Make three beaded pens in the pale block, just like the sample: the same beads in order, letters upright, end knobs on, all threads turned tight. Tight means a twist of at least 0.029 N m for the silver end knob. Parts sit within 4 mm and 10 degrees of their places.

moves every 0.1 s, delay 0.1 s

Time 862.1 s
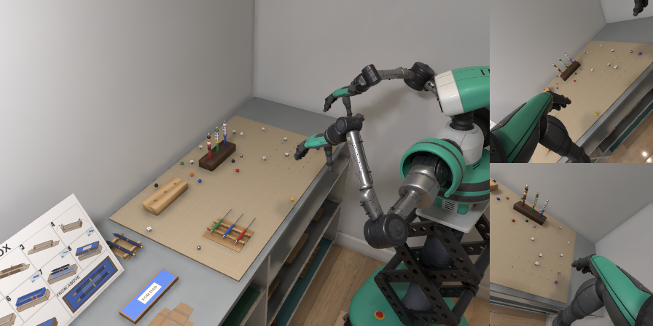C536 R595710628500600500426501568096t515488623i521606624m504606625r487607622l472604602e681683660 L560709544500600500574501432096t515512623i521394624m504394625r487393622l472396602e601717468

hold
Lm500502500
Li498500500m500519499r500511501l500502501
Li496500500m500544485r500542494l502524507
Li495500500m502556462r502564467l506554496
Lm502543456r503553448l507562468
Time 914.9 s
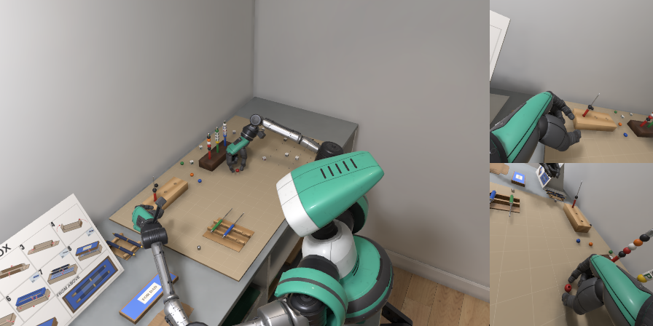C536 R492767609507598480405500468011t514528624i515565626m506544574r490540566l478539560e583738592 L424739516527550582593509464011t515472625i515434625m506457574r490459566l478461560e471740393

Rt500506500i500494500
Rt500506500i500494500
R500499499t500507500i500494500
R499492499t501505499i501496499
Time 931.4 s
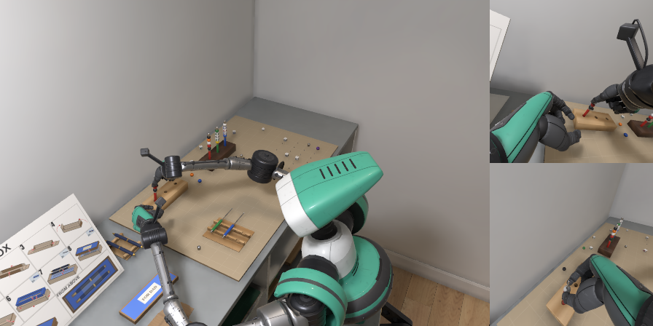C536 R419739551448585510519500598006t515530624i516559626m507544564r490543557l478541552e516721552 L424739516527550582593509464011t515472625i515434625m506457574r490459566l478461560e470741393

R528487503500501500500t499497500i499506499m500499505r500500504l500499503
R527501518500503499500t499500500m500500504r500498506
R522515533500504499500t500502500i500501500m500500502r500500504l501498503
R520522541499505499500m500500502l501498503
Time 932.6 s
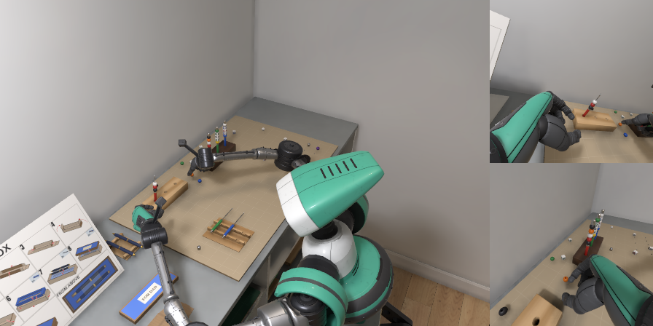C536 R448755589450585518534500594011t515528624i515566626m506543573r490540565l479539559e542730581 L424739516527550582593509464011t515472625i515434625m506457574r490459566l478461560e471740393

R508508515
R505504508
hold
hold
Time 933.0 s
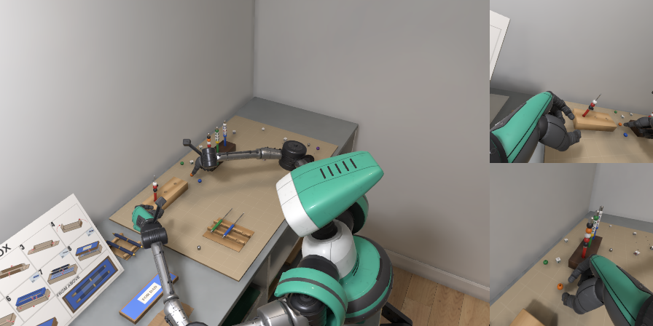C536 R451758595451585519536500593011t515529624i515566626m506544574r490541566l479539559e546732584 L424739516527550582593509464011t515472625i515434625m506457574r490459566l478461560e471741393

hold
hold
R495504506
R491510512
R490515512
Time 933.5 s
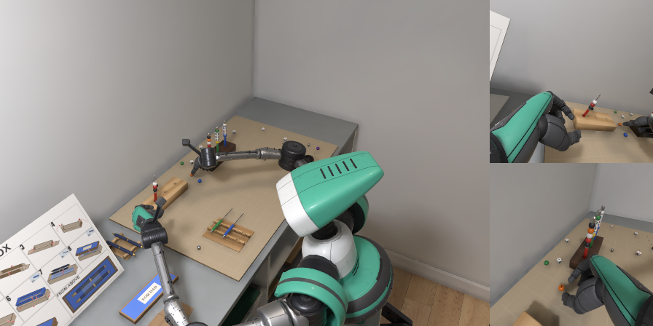C536 R449759597451585519536500593011t515528624i515566626m506544574r490541566l479539559e546732584 L424739516527550582593509464011t515472625i515434625m506457574r490459566l478461560e471741393

R492517509
R495514505
R498510501
R500505500
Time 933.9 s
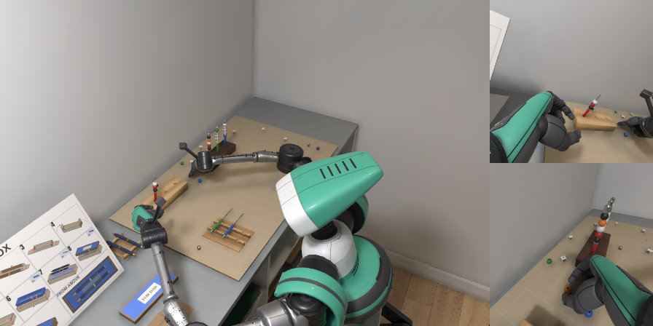C536 R446766600451585519536500593011t515528624i515566626m506544574r490541566l479539559e544735583 L424739516527550582593509464011t515472625i515434625m506457574r490459566l478461560e471741393

hold
R500500500
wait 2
Rt500503500i500496500
R500501500t500505500i500494500
Rt500505500i501494500
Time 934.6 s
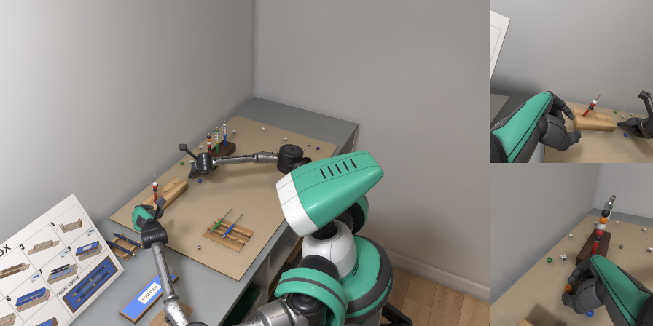C536 R446767600451585519536500593011t515529625i515565626m506544574r490541566l479539559e544735583 L424739516527550582593509464011t515472625i515434625m506457574r490459566l478461560e471741393

Rt500506500i501493500
Rt500506500i501494500
R500499501t500507500i501493500
R500492500t500506498i501495498
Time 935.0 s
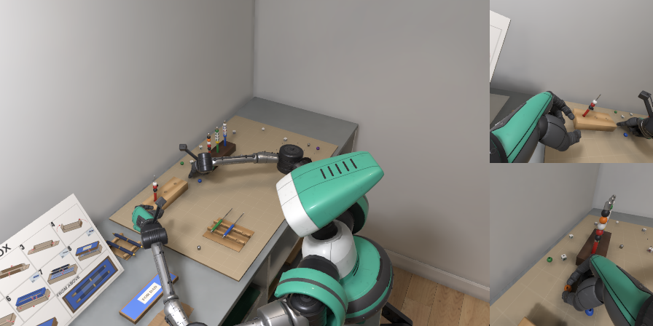C536 R446767600450585519536500593004t515532625i516559626m506544574r490541566l479539559e544735583 L424739515527550583593509464011t515472625i515434625m506457574r490459566l478461560e471741393

R499482497t500508497i501492497m500500497r500500498l500500498
R495474488500499500500t500506497i500494497r500500497
R491472478500498500500m500500497l501500497e487486491
R487470469500497500500t501506498i501495498m500500497r500500497e484484488
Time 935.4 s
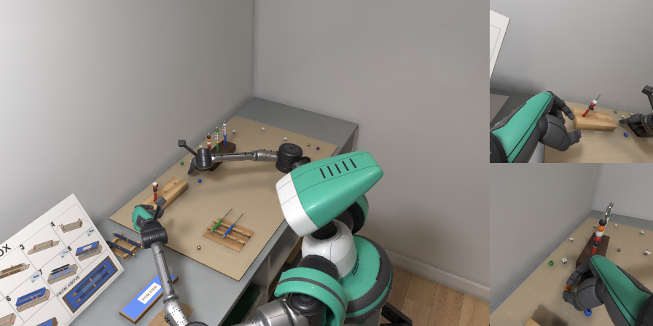C536 R445760598451585519536500593003t515533625i516558626m506544572r490541564l478539558e542733582 L424739516527550582593509464011t515472625i515434625m506457574r490459566l478461560e470741393

R484468463500496500500m500500497l500501498
R482468461500496500500
R482467461500496500500
R483468460500496500500
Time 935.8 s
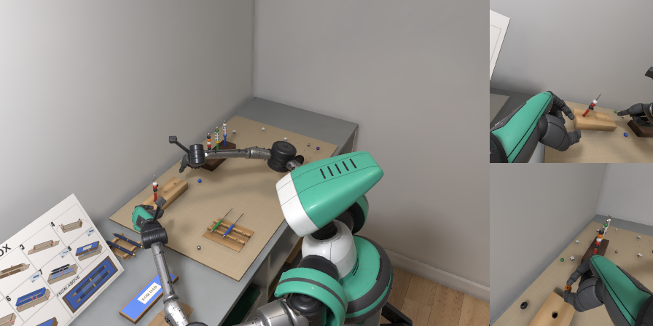C536 R439748585450585516531500595003t515533624i516558626m506544569r491541562l479540556e534727575 L424739516527550582593509464011t515472625i515434625m506457574r490459566l478461560e470741393

R483469459500496500500e479481473
R483470459500496500500e481480471
R483473460501496500500
R485477464500496501500
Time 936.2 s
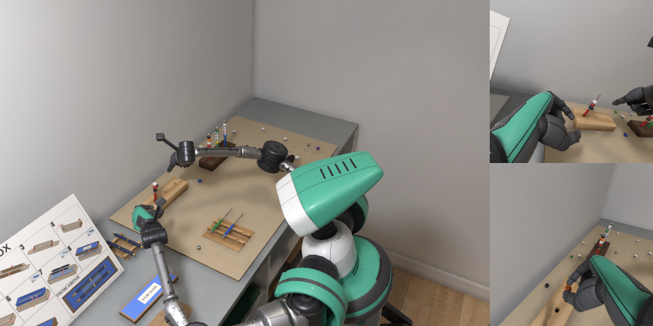C536 R430733565449585513525500597003t515533624i516558626m506544569r491541561l478540555e524719563 L424739516527550582593509464011t515472625i515434625m506457574r490459566l478461560e470741393

R487481469500497501500
R490486476
R493491483500498500500
R496495491
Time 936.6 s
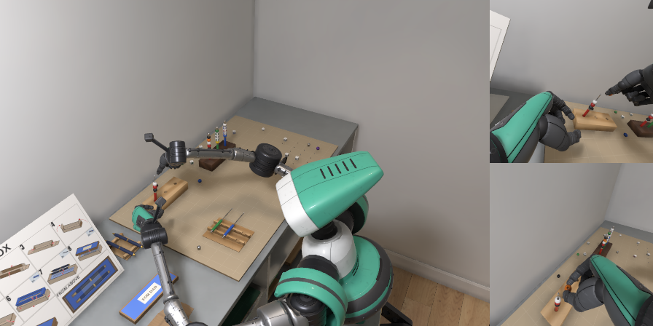C536 R424725551449585511521500598003t515533624i516558626m506544569r491541561l478540555e518714551 L424739516527550582593509464011t515472625i515434625m506457574r490459566l478461560e470741393

hold
hold
hold
hold
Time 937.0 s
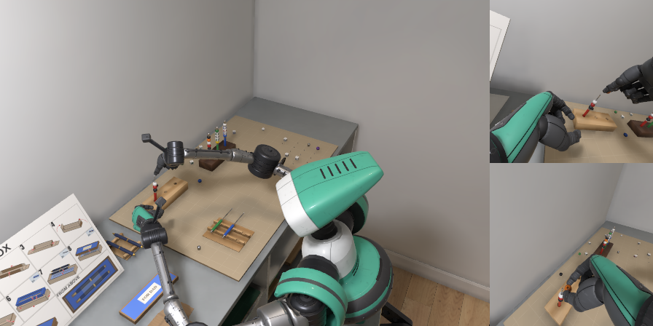C536 R423724549448585510519500598003t515533624i516558626m506544569r491541561l478540555e517714549 L424739516527550582593509464011t515472625i515434625m506457574r490459566l478461560e470741393

R498501502498500502500
R495503505495500504500
R494505506494500504500t502505499m500500499r499501499
R495506505495500504500
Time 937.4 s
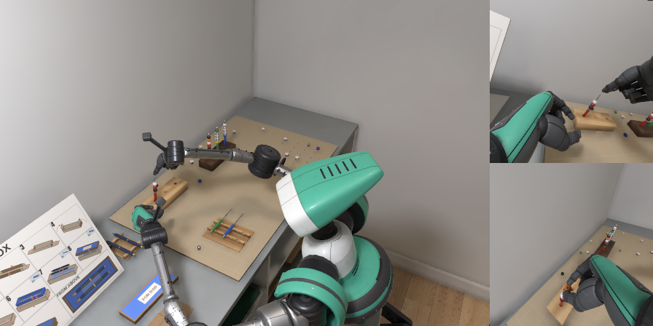C536 R422725550446584507519504598003t515533624i516558626m506544569r491541561l478540555e517715550 L424739515527550583593509464011t515472625i515434625m506457574r490459566l478461560e471741393

R496507503496500503500
R497508502497500502500
R499508501499500501500
R500508500
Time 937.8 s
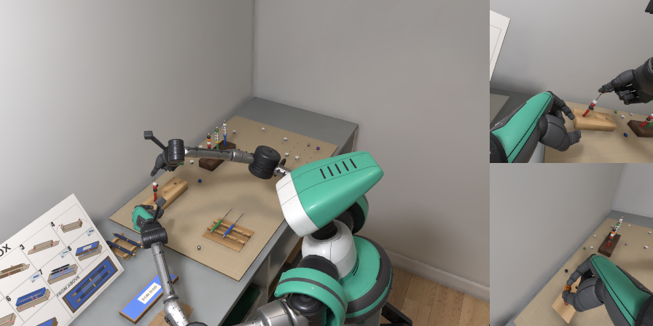C536 R420728551442582502519511598003t516533625i516558626m506544568r490541561l478540555e517717552 L424739516527550582593509464011t515472625i515434625m506457574r490459566l478461560e471741393

R499510500e501502503
R498513500
R498513499
R499512500
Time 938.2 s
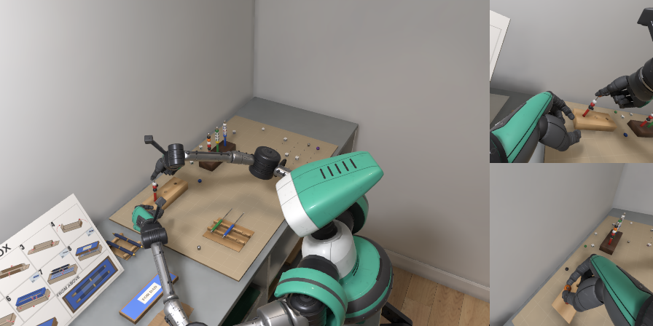C536 R419732551442581502519511598003t516533625i516558626m506544568r490541561l478540555e518719554 L424739516527550582593509464011t515472625i515434625m506457574r490459566l478461560e470741393

R500507500
hold
hold
R501490500
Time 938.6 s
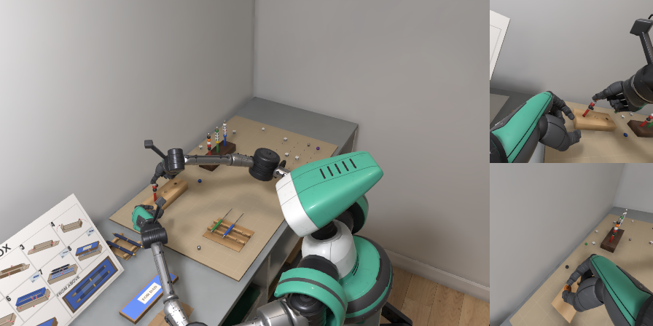C536 R419736551442582502519511598003t516533625i516558626m506544568r490541561l478540555e517721554 L424739516527550582593509464011t515472625i515434625m506457574r490459566l478461560e470741393

R502480500
R504476500
R506478499502500499500
R510483497505500497500
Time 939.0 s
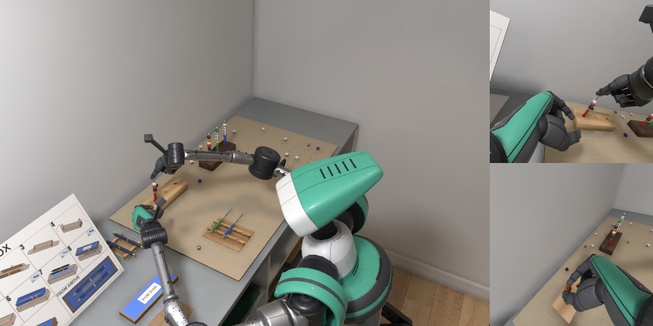C536 R420729551442582502519511598003t516533625i516558626m506544568r490541561l478540555e518718553 L424739516527550582593509464011t515472625i515434625m506457574r490459566l478461560e470741393

R514490495506500496500
R513494496506500496500
R510496497505501497500
R506497498
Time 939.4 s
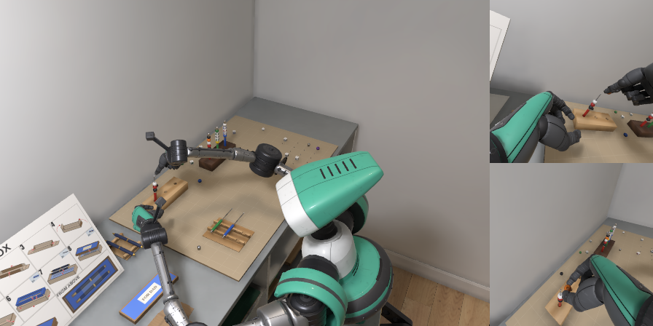C536 R425724550446584509519502598003t516533625i516558626m506544568r490541561l478540555e518715553 L424739516527550582593509464011t515472625i515434625m506457574r490459566l478461560e470741393

R502499499500500499500
hold
hold
hold
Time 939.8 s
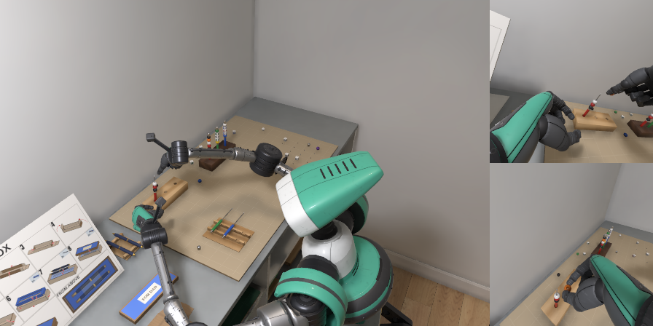C536 R426724550448585510520500598003t516533625i516558626m506544568r490541561l478540555e518714553 L424739516527550582593509464011t515472625i515434625m506457574r490459566l478461560e470741393

R494502502497500502500e500497499
R488505504495500503500e498501497
R486507504494500504500e498505498
R488509503494499504500
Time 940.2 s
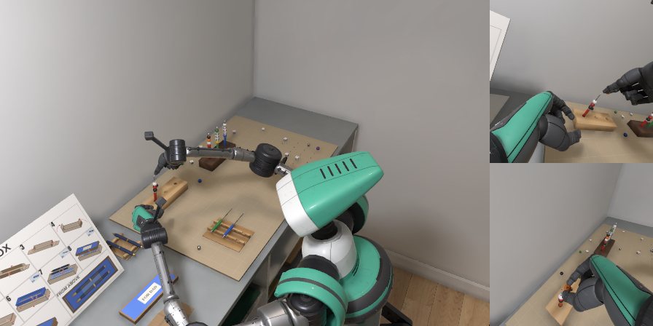C536 R423725550446584506520506598003t516533625i516558626m506544568r490541561l478540555e518714552 L424739516527550583593509464011t515472625i515434625m506457574r490459566l478461560e471741393

R493509503t500506499
R498509501499500501500
R499511500
R499514499
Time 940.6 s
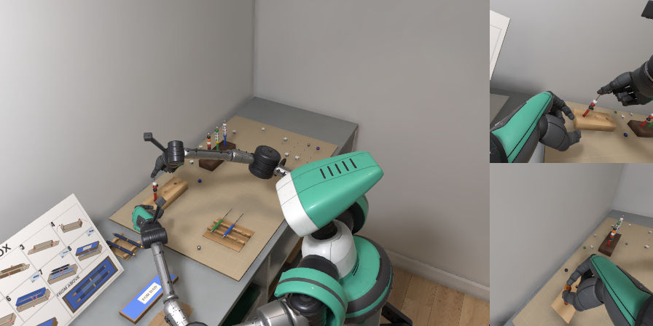C536 R420730551443582502519511598003t516533625i516558626m506544568r490541561l478540555e518717552 L424739516527550582593509464011t515472625i515434625m506457574r490459566l478461560e471741393

R499515499
R499514500
R499509500
hold
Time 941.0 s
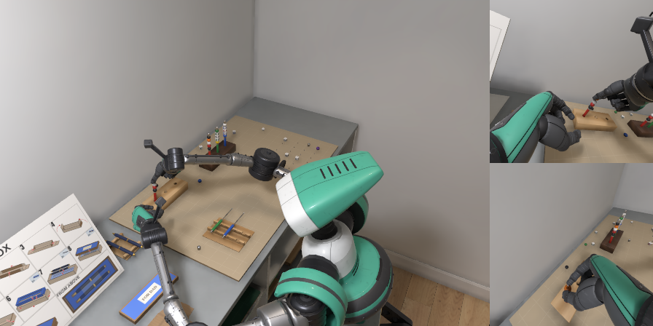C536 R419736551443582502519511598003t516533625i516558626m506544568r490541561l478540555e517720554 L424739516527550582593509464011t515472625i515434625m506457574r490459566l478461560e471741393

hold
R501499500
hold
hold
L501500502500501500500
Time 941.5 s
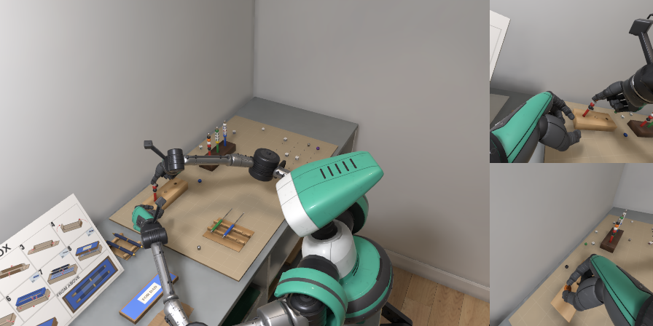C536 R419736551443582502519511598003t516533625i516558626m506544568r490541561l478540555e517721554 L424739516527550582593509464011t515472625i515434625m506457574r490459566l478461560e471741393

Rt500503499i500498499 L504501511500502499500
Rt500499500i500501500 L507502522500503498500
L506505531499504498500
R501499500t500498500i500502500 L501507537498506498500
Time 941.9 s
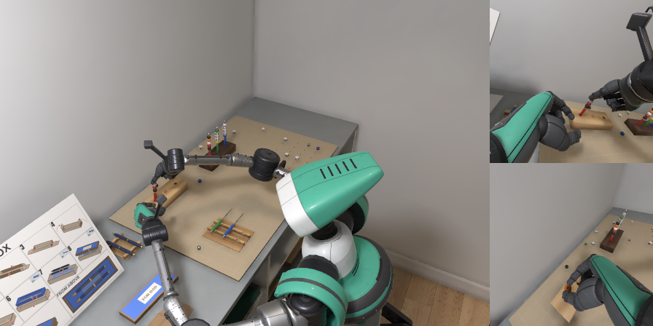C536 R419736551443582502519511598004t515532625i516559626m506544568r490541561l478540555e517721554 L426740520530550582592508462011t515472625i515434625m506457574r490459566l478461560e469741397

R506494499t500498500i500502500 L489508536498507497500
R513488498t500497500i499503500 L478508531499506497500
R519486500500498500500t500496500i499506500m500500502r500500502l500500502 L474508522499505498500
R521491504501496498500t500498500i499505500l501499503 L474507514499504498500
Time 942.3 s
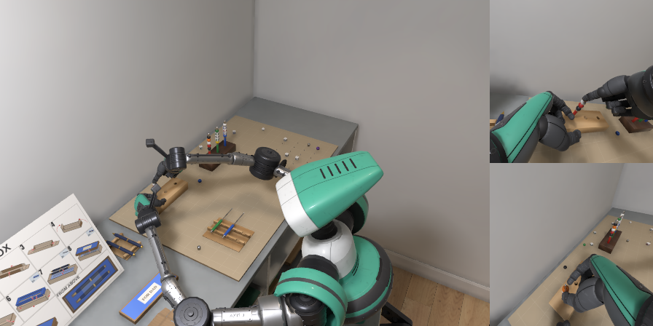C536 R422734551443582502519511598008t515530625i516561626m506544568r490541561l478540555e518720556 L422743535540550577588503452011t515472625i515435625m506457574r490459566l478461560e467743416

R509506517502491496500m500500502 L478504508499502499500
R495522529503486495500m500500502r500500502l501499502e513509521 L484503505500501499500
R488530535503484495500m500500502r500500502l500500502e513512520 L491502502
R487530536504483495500m500500502r500500502e511513517 L497501501500500500500
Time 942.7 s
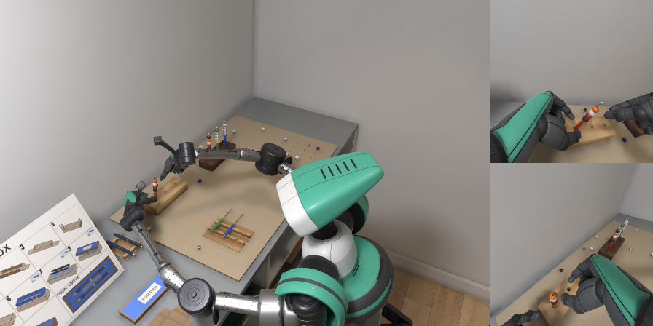C536 R426736557447585498507507600012t515528625i515565626m506544570r490541563l479539558e524722564 L413745540545550574585500448011t515472625i515435625m506457574r490459566l478461560e468743430

R488528535504483495500m500500502l500500501
R489527533504484495500m500500502r500499501
R489525529503486496500 L500499499
R490521525503489496500m500500501r500499501
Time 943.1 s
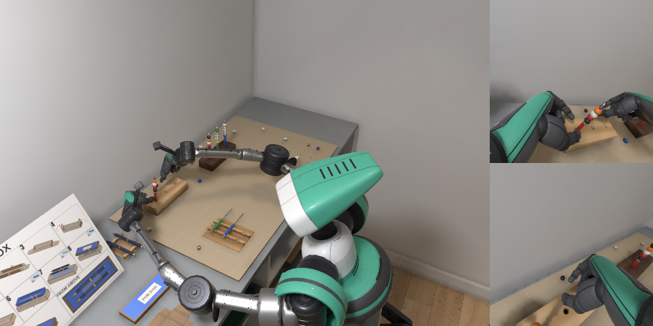C536 R421749572456589490482502598012t515528625i515566626m506544573r490541565l478539560e528727570 L413746540545550574585500448011t515472625i515435625m506457574r490459566l478461560e468743431

R493516519503491497500
R495511513502493499500
R498506508
hold
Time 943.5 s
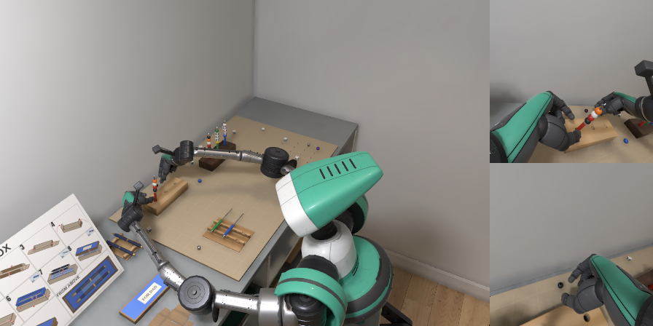C536 R417757580461591487468500595012t515528625i515566626m507544574r490540566l478539560e528731571 L412746540545550574585500448011t515472625i515435625m506457574r490459566l478461560e468742431

R500499500500500500500
hold
hold
hold
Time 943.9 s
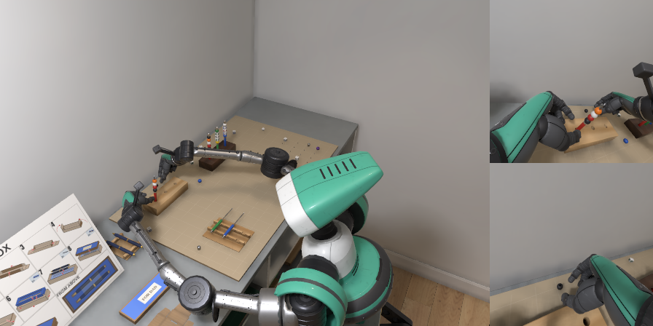C536 R417757581462591487468500595012t515528625i515566626m507544574r490540566l478539560e528731571 L413746540545550574585500448011t515472625i515435625m506457574r490459566l478461560e468742431

R494506502
R488513503
R487517502
R490517502
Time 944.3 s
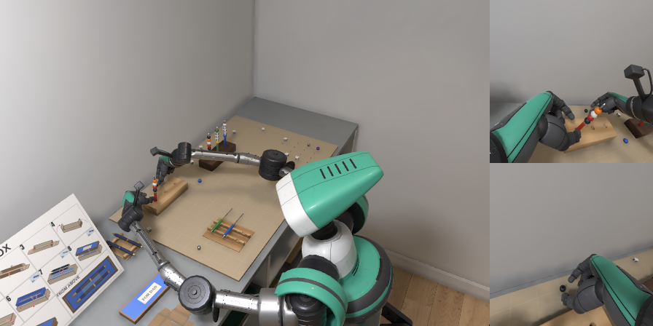C536 R414761582462591487468500595012t515528625i515566626m507544574r490540566l478539560e526732569 L413746540545550574585500448011t515472625i515435625m506457574r490459566l478461560e468742431

R494514501
R498510500
R499506499
hold
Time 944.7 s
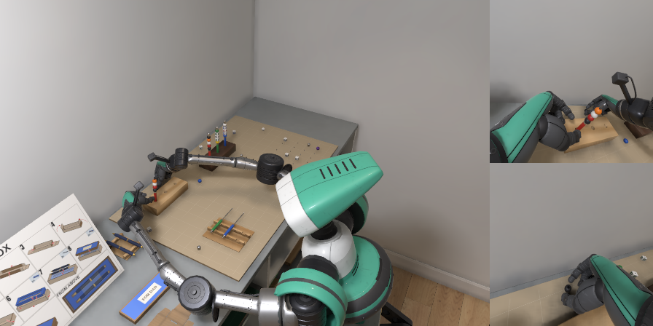C536 R411767582462591487468500595012t515528625i515566626m507544574r490540566l478539560e524734566 L413746540545550574585500448011t515472625i515435625m506457574r490459566l478461560e468743431

R500500500
Rt500501499
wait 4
R501500500t500504500i500494500 L501504509
R501501500 L503508517
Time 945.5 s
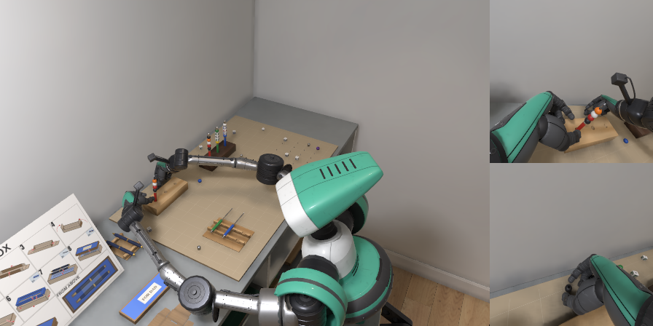C536 R411767582461591487468500595011t515529624i515566626m507544574r490540566l478539560e524735566 L413746540545550574585500448011t515472625i515435625m506457574r490459566l478461560e468743431

R500502501i501494500 L505510519499499501500
Rt500504500i501493500 L506509515e502500509
Rt500505500i501494500 L506507511500500500500e502499506
R500500501t500505500i501493500 L504506508
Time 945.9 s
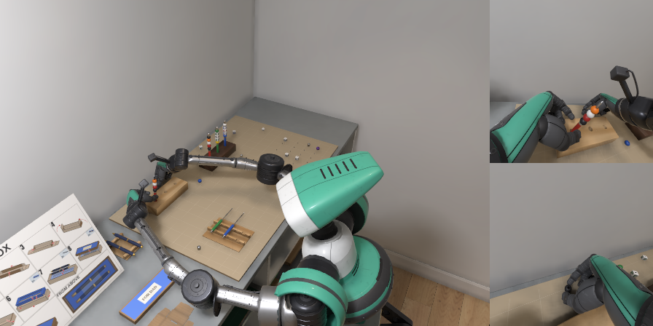C536 R411767582461591487468500595007t515530625i516560626m507544574r490540566l478539560e524735566 L414749546545550574586500448011t515472625i515435625m506457574r490459566l478461560e470743437

R500493501t500504499i501496499 L502504505
R500483499t500508497i501492496m500500498r500500498l500500498 L501501503
R502471494t500506498i501493497m500500497r500500497l501500497
R505463489i500496497m500500497e500481499
